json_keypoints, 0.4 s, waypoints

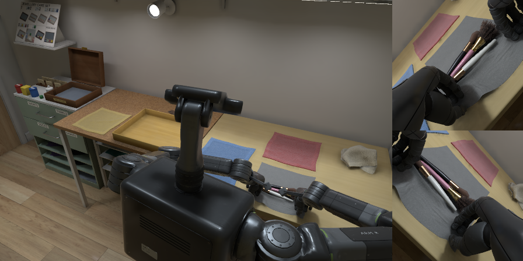R 488 -209 766, 2 0 -100, 94 33 2, 7, tips 15 35 124, 21 58 125, 4 57 125, -13 52 122, -28 54 109. L 473 -34 765, 2 1 -100, -98 18 -1, 8, tips 16 -36 124, 21 -60 125, 4 -58 125, -12 -54 122, -28 -56 109. Base. Camera -337 -272 1602, 71 46 -54, 54 -84 -1
{"right": {"points": [485.5, -209.5, 885.8, 475.0, -213.9, 765.6, 500.6, -204.8, 766.1], "thumb": [15.2, 35.3, 124.1], "index": [20.6, 57.8, 125.5], "middle": [4.3, 57.1, 125.4], "ring": [-12.8, 52.3, 121.6], "little": [-27.9, 54.2, 108.9]}, "left": {"points": [471.3, -34.5, 885.5, 459.3, -31.3, 765.3, 487.1, -36.4, 765.7], "thumb": [15.6, -35.7, 124.0], "index": [20.7, -60.0, 124.9], "middle": [4.1, -57.9, 124.9], "ring": [-12.5, -54.2, 122.0], "little": [-28.0, -55.8, 109.2]}, "base": [0.0, 0.0, 0.000]}

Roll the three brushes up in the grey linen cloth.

{"right": {"points": [494.8, -209.0, 894.2, 472.7, -216.1, 775.1, 506.8, -203.9, 773.6], "thumb": [15.2, 31.0, 124.2], "index": [20.6, 62.7, 125.5], "middle": [4.3, 62.0, 125.4], "ring": [-12.8, 61.2, 121.6], "little": [-27.9, 64.0, 108.9]}, "left": {"points": [480.5, -33.3, 895.2, 457.3, -30.6, 776.1, 492.8, -37.1, 774.5], "thumb": [14.6, -31.2, 123.8], "index": [20.7, -62.0, 124.9], "middle": [4.1, -62.9, 124.9], "ring": [-12.5, -63.2, 122.0], "little": [-27.6, -63.9, 109.2]}}
